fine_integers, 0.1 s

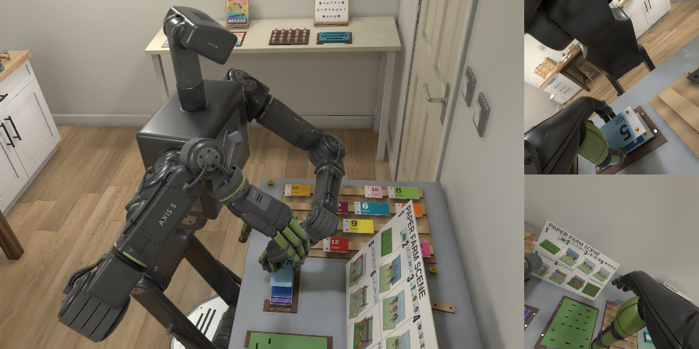R 302 -308 420, 0 0 -100, 100 0 0, 96, tips 15 -12 123, 21 106 124, 4 106 125, -13 107 122, -28 104 102. L 239 -75 60, -1 -2 -100, 99 15 -1, 55, tips 15 -11 125, 24 -81 125, 6 -80 126, -10 -41 61, -21 -40 55. Base. Camera 506 -874 1069, -27 73 -63, 95 30 -7
30184,-30846,41968,-22200,-22208,14,9600,1495,-1204,12306,2111,10565,12424,395,10633,12532,-1254,10668,12163,-2814,10435,10223,23894,-7485,5988,20479,23767,-324,5491,1542,-1066,12466,2363,-8105,12523,644,-8009,12558,-991,-4071,6062,-2139,-4015,5458,0,0,0

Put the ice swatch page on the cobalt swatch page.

30182,-30852,41966,-22210,-22216,37,9600,1492,-1200,12307,2113,10562,12425,393,10631,12533,-1256,10666,12164,-2816,10434,10224,23881,-7473,5140,20479,23768,-323,4003,1538,-1595,12457,2360,-7995,12520,639,-7671,12433,-1008,-4097,6127,-2099,-4016,5441,0,6,1
